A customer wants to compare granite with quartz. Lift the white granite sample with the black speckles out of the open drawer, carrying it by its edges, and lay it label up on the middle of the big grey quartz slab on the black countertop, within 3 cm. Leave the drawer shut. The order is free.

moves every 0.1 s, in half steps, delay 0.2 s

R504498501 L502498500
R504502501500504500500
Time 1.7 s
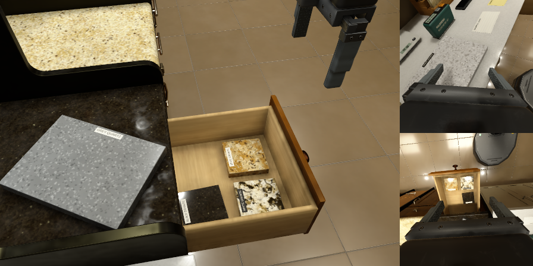C549 R537571347500600500518500402110e579524406 L502616168440562550577530556110e606591154

R504506503500512500500
R502512502500520498500
R502518502498528498500
R500522502498534498500
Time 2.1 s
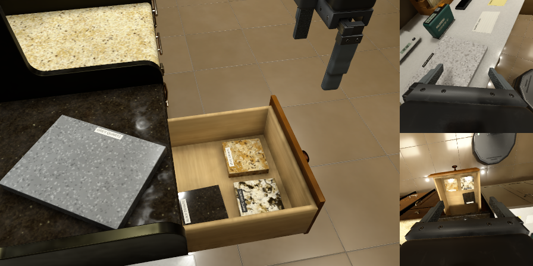C549 R537573347501600500509500400110e578529405 L502616168440562550577530556110e606591154

R502522502498536498500
R500522502498536498500
R500524502501536496500
R500524500501536496500
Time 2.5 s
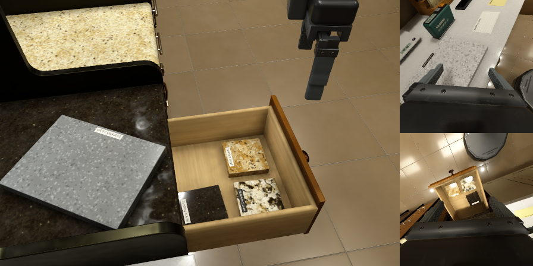C549 R536578347503600498482499402110e579536405 L501616168440562550577530556110e606591154

R500522500498536498500 L502500498
R500522502498536498500
R502524500498536498500
R500524500500536498500
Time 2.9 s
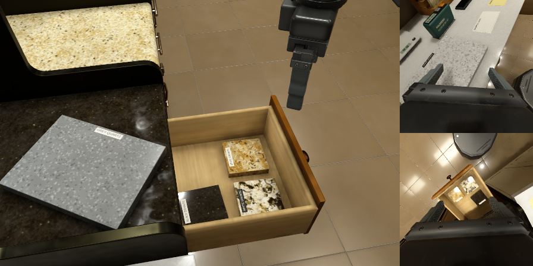C549 R535584347505600496455499411110e580544403 L501617168440562550577530556110e606591154

R500522502500536498500
R500522502498536498500
R500524500498536498500
R498524500498536498500
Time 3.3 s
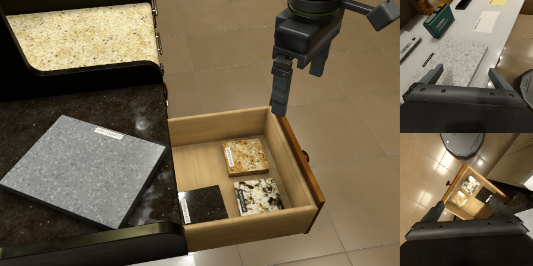C549 R535589347506600494432500427110e582550402 L502617168440562550577530556110e606591154

R498522500498536500500
R498522500498534500500
R500524500496534499500
R498524500496536499500
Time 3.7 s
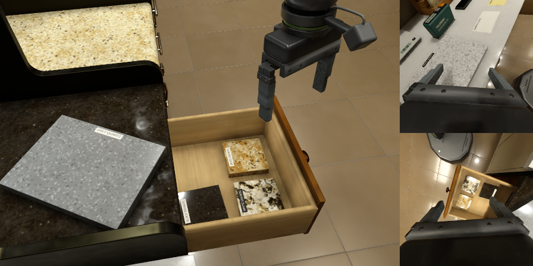C549 R534595347505600491414500449110e584555400 L502617168440562550577530556110e606591154

R498522502498536500500
R498522502498536500500
R498522500496536499500
R498522500496536501500
